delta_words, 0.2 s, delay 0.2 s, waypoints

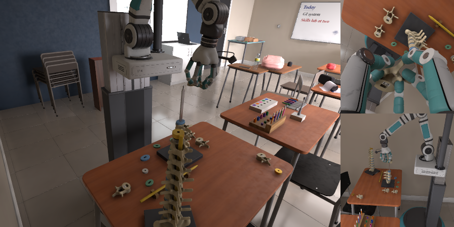R 131 241 774, -8 99 11, -94 -3 -35, 29, tips 0 -21 143, 25 -8 146, 10 13 142, -14 26 146, -27 -13 146. Base. Camera 574, 2 44 90, 100 -5 0

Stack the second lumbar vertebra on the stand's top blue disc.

R left 21 up 36 near 38 tipnear 1 ccw 2 close 15i491503496m499500500r504489496l510507496 B500500500
